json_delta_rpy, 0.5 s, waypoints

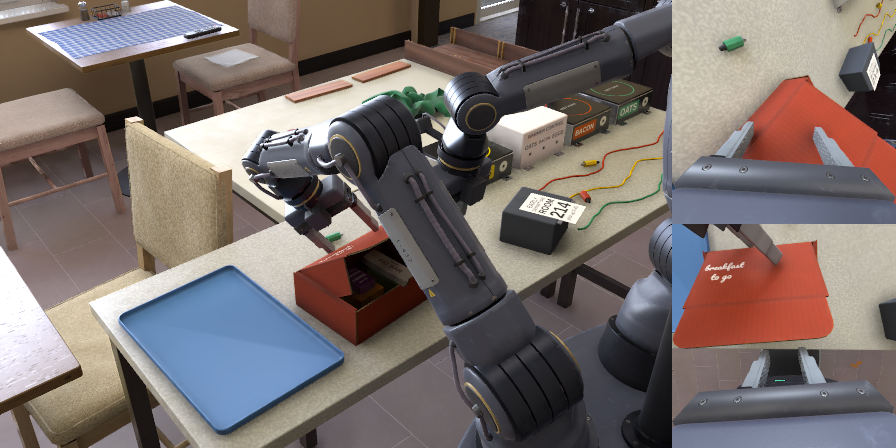R 345 44 182, 16 1 -99, 9 -100 0, 40. L 527 89 97, -23 -55 -80, -58 -59 57, 85. Base. Camera -290 736 776, 68 -51 -53, -62 -79 -3

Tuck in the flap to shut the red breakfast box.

{"right": {"position": {"x": 9.3, "y": 38.1, "z": 35.3}, "rotation": {"roll": -3.8, "pitch": 36.1, "yaw": -1.0}}, "left": {"position": {"x": -0.1, "y": -0.1, "z": -0.5}, "rotation": {"roll": 0.1, "pitch": -0.1, "yaw": 0.0}}, "base": {"forward": 0.1, "left": 0.0, "turn_left": 0.0}}
